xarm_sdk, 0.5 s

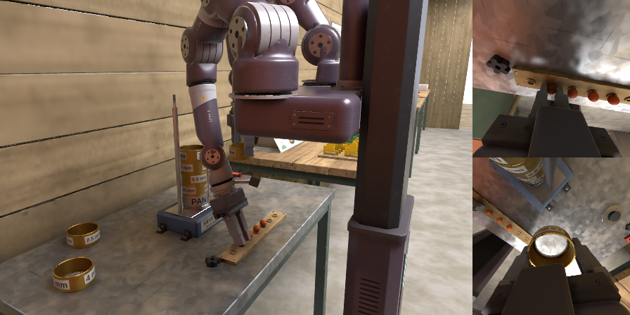R 296 -152 966, 0 0 -100, 81 -58 0, 81. L 169 84 792, -38 2 -92, -1 -100 -2, 18. Base. Camera -226 785 1210, 49 -84 -24, -87 -50 -2
right.set_servo_cartesian([295.9, -152.1, 965.8, 179.9, 0.3, 54.2])
right.set_gripper_position(734)
left.set_servo_cartesian([169.1, 83.9, 792.4, -179.1, 22.5, -0.4])
left.set_gripper_position(164)
base.move(0.0, 0.0, 0.0)

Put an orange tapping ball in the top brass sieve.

right.set_servo_cartesian([295.9, -152.2, 966.0, 179.9, 0.3, 54.2])
right.set_gripper_position(624)
left.set_servo_cartesian([182.3, 76.9, 860.7, -179.3, 20.5, -0.5])
left.set_gripper_position(81)
base.move(-0.2, 0.0, 0.0)
